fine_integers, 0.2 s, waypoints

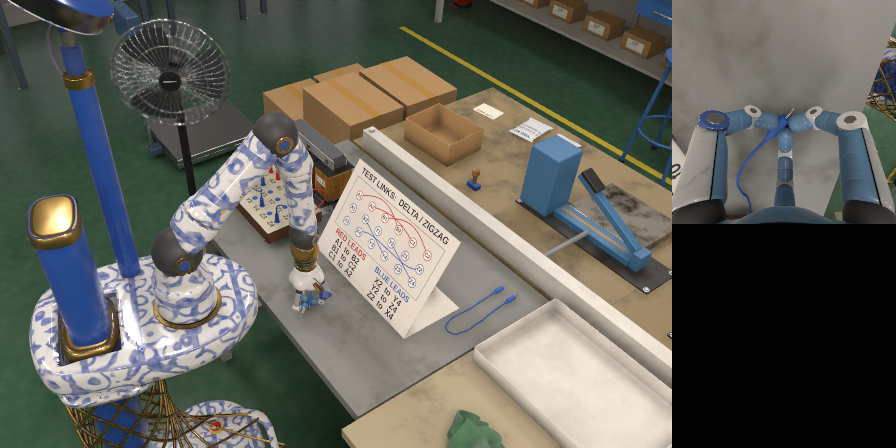R 370 64 6, 1 -1 -100, -96 26 -2, 11, tips 0 -16 132, 12 8 132, -8 7 132. Base. Camera 55 -1132 1359, 24 72 -65, 95 -30 1
37015,6356,630,-19019,24944,-258,1118,0,-1577,13219,1196,790,13205,-845,650,13159,0,0,0

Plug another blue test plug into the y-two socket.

36939,6564,2790,-18997,24917,-218,0,0,-1142,13007,775,391,12872,-672,338,12995,0,-22,0
